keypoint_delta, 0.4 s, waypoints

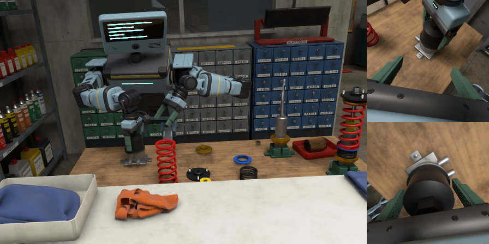R -247 591 1268, 0 100 0, -30 0 -95, 94. L -120 512 1339, -60 71 -38, -54 0 84, 97. Base. Camera 683, -2 37 93, 100 5 0

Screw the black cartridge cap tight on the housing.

R500500499476500505522500496 L500500500 B500500500
